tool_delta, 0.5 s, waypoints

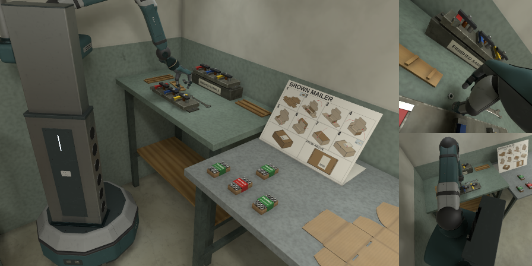R -59 639 1633, 4 100 0, 93 -4 37, 24, tips 15 18 124, 15 69 125, 6 44 74. Base. Camera 1536, 2 50 87, 100 -4 0

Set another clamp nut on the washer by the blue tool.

R500500500500500500496t501501500i500491500m500500500 B500500500
